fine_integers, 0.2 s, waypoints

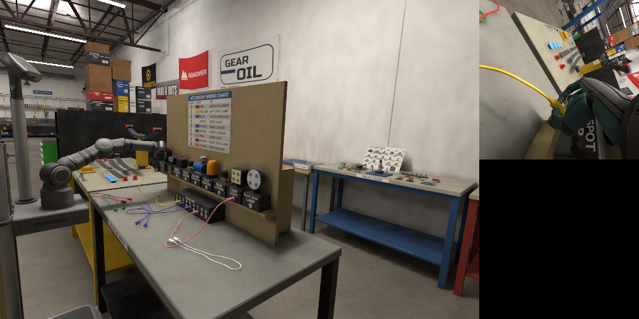R 619 150 1033, 22 10 -97, -7 99 9, 3, tips 15 28 90, 16 49 91, 5 37 53. Base. Camera -30 -1472 1383, 64 76 -15, 77 -64 4
61927,14985,103315,-845,29127,1428,286,1513,2768,8986,1612,4882,9145,549,3746,5276,0,0,0

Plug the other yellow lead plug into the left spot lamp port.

63617,14918,103415,-840,29117,1459,0,1642,4170,8291,1833,3389,8056,552,3748,5267,9,40,1
